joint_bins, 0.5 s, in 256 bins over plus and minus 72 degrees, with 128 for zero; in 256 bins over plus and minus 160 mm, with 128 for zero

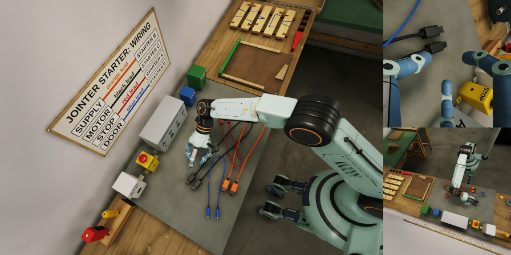R joints 3 43 77 -130 -70 114, 573 146 129, -5 72 -69, 81 44 39, 50, tips 0 -33 147, 29 16 147, -29 16 147. Torso joints 281. Base. Camera 415 275 908, 29 -31 -91, -87 -48 -11

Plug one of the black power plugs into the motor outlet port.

130 137 121 132 113 156 90 128 128 128 128 128 128 128 128 128 128 128 128 128
